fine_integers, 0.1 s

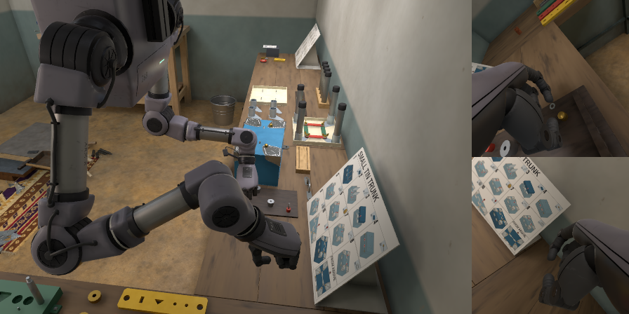R 411 -303 1075, 3 0 -100, 94 34 3, 10, tips 15 28 109, 22 64 109, 5 44 74, -11 40 66, -27 37 59. L 287 155 833, 0 0 -100, -9 100 0, 13, tips 15 -27 108, 23 -66 109, 5 -43 74, -11 -40 66, -27 -38 59. Base. Camera 387 -752 1623, -11 83 -55, 99 13 0
41124,-30288,107525,17855,25542,365,1029,1514,2841,10864,2242,6388,10937,500,4350,7399,-1127,3966,6568,-2698,3727,5933,28697,15516,83346,-1411,31365,25,1297,1529,-2663,10800,2262,-6594,10933,500,-4328,7381,-1132,-4020,6566,-2703,-3754,5930,0,0,0

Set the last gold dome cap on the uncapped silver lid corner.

41125,-30278,107527,17855,25542,368,1002,1522,2844,10872,2203,6397,10932,500,4351,7409,-1131,3965,6578,-2699,3726,5942,28596,15616,82646,-1412,31366,25,1290,1532,-2646,10801,2244,-6599,10928,500,-4328,7391,-1136,-4019,6575,-2723,-3724,5885,2,0,0
